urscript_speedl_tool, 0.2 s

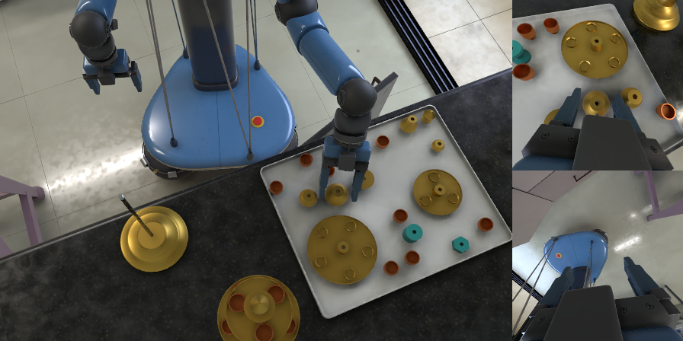R -343 1062 646, 0 100 0, -100 0 -8, 94. L 185 1030 355, -8 77 -64, -99 0 13, 61. Base. Camera 1062, 0 93 37, 100 0 0

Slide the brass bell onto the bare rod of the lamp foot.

speedl(in_tool([0.000, 0.000, 0.000, 0.00, 0.00, 0.00]), a=5) # right
rq_move(0) # right
speedl(in_tool([-0.023, 0.000, 0.028, 0.00, 0.00, 0.00]), a=5) # left
rq_move(90) # left
set_base([0.000, 0.000, 0.00])
